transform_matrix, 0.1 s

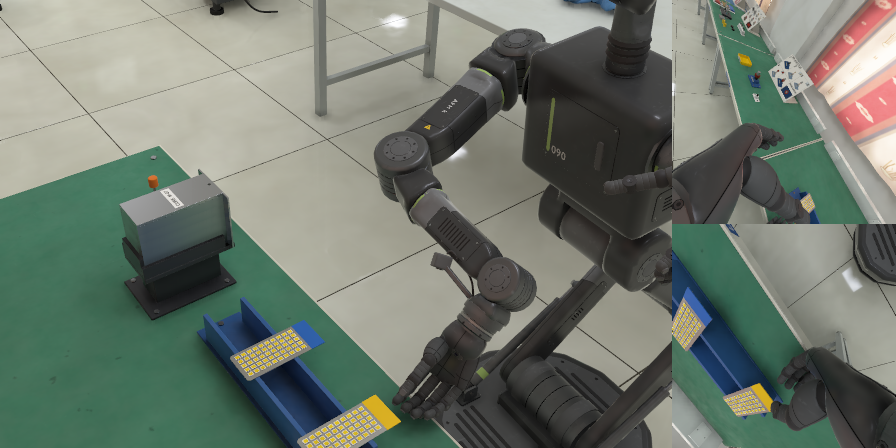R 547 163 63, 95 26 -15, -8 -26 -96, 25, tips 15 27 124, 21 67 126, 4 67 126, -12 68 122, -27 70 109. L 354 328 412, 87 -31 -39, -21 -94 28, 96, tips 15 12 123, 21 -106 124, 4 -106 125, -13 -107 122, -28 -104 102. Base. Camera 1014 759 963, -40 -68 -61, -86 51 0
right matrix: 0.292 -0.077 0.953 0.547 -0.929 -0.262 0.263 0.163 0.229 -0.962 -0.148 0.063; gripper: 0.025; thumb: 0.015 0.027 0.124; index: 0.021 0.067 0.126; middle: 0.004 0.067 0.126; ring: -0.012 0.068 0.122; little: -0.027 0.070 0.109
left matrix: 0.451 -0.208 0.868 0.354 0.160 -0.938 -0.308 0.328 0.878 0.278 -0.390 0.412; gripper: 0.096; thumb: 0.015 0.012 0.123; index: 0.021 -0.106 0.124; middle: 0.004 -0.106 0.125; ring: -0.013 -0.107 0.122; little: -0.028 -0.104 0.102
base: 0.000 0.000 0.000

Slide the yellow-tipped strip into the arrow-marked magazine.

right matrix: 0.292 -0.076 0.953 0.552 -0.929 -0.261 0.264 0.164 0.229 -0.962 -0.147 0.063; gripper: 0.018; thumb: 0.015 0.032 0.124; index: 0.021 0.061 0.126; middle: 0.004 0.061 0.126; ring: -0.012 0.062 0.122; little: -0.027 0.065 0.109
left matrix: 0.451 -0.209 0.868 0.354 0.159 -0.938 -0.308 0.328 0.879 0.276 -0.390 0.412
